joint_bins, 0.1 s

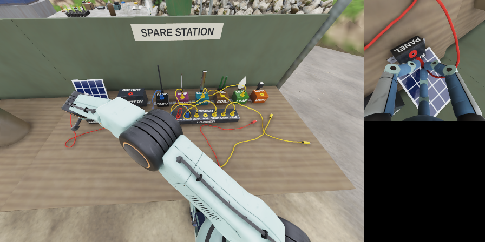R joints -55 52 50 -29 28 26, 490 674 92, 49 51 -71, 50 50 71, 8, tips 0 -18 146, 8 3 145, -8 3 144. Torso joints 141. Base. Head -3 54. Camera 57 206 582, 58 -3 -81, -5 -100 0

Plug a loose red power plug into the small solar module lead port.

129 128 128 132 128 126 0 128 128 128 128 128 128 128 128 128 128 128 128 128 128 128
